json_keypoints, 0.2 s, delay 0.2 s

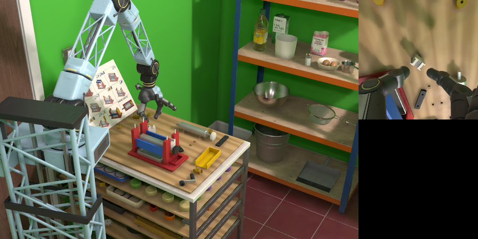R 667 -123 109, 3 -2 -100, 83 -56 3, 35, tips 0 -30 176, 30 125 157, 0 28 178, -30 125 157. Base. Camera -1330 -820 1347, 83 23 -51, 27 -96 0
{"arm": {"points": [663.3, -120.6, 229.2, 644.3, -107.4, 108.3, 689.5, -138.2, 110.2], "thumb": [0.0, -30.0, 176.2], "index": [30.3, 124.8, 156.7], "middle": [0.0, 28.0, 177.8], "ring": [-30.3, 124.9, 156.6]}, "base": [0.0, 0.0, 0.000]}

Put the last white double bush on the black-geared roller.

{"arm": {"points": [660.8, -125.9, 227.3, 639.8, -125.5, 106.0, 694.3, -123.1, 108.9], "thumb": [0.0, -29.9, 176.3], "index": [30.3, 125.5, 156.9], "middle": [0.0, 28.4, 177.9], "ring": [-30.3, 124.8, 156.7]}}
